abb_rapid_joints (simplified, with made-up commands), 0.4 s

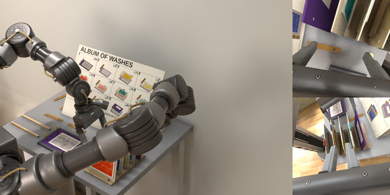R joints 128 40 -130 82 -51 74 -123, 530 -259 191, -28 67 -68, 96 16 -24, 20. L joints 114 3 -104 100 -56 14 -63, 487 -66 59, 8 -30 -95, -97 -25 0, 106. Torso joints 528. Camera -325 -1206 1136, 57 61 -54, 72 -69 -2
T_ROB_R: MoveAbsJ [128.1,40.0,-129.6,81.9,-51.0,73.8,-123.2], v10, fine, tool0;
T_ROB_R: g_MoveTo 20.2;
T_ROB_L: MoveAbsJ [113.6,2.8,-104.3,99.6,-56.0,13.7,-63.3], v10, fine, tool0;
T_ROB_L: g_MoveTo 106.0;
Set_torso [527.9];

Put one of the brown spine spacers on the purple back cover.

T_ROB_R: MoveAbsJ [128.1,40.0,-129.5,81.9,-51.0,73.7,-123.2], v10, fine, tool0;
T_ROB_L: MoveAbsJ [114.0,5.6,-103.6,104.0,-60.3,9.5,-47.4], v80, fine, tool0;
